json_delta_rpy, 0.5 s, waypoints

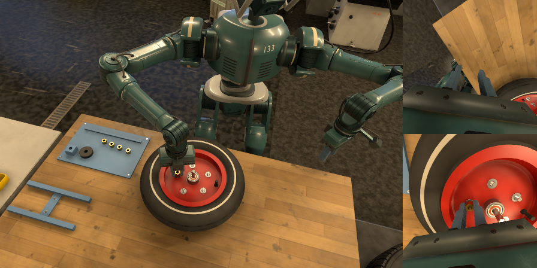R 471 -212 84, -1 0 -100, -22 98 0, 17. L 418 269 195, 0 -1 -100, 63 -78 1, 39. Base. Camera 981 -126 894, -65 -2 -76, -8 100 5

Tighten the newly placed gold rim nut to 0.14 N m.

{"right": {"position": {"x": -0.1, "y": 0.0, "z": -0.4}, "rotation": {"roll": -0.1, "pitch": -0.1, "yaw": -64.9}, "grip": 0.12}, "left": {"position": {"x": -0.2, "y": -0.4, "z": -0.1}}, "base": {"forward": 0.2, "left": 0.3, "turn_left": 0.0}}
